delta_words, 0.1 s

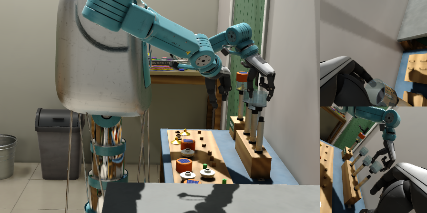R 183 341 1367, 15 97 21, 57 -26 78, 21, tips 15 22 124, 15 72 126, 6 43 74. L 344 372 1572, 0 100 0, -79 0 61, 29, tips 15 -16 124, 15 -75 125, 6 -45 63. Base. Camera 1404, 1 26 97, 100 -3 0

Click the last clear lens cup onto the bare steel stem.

R right 0 close 1t500500500i500500500m500500500 L right 10 down 8 near 6 cw 1 tipright 1 close 15t500486498i502514497m500500500
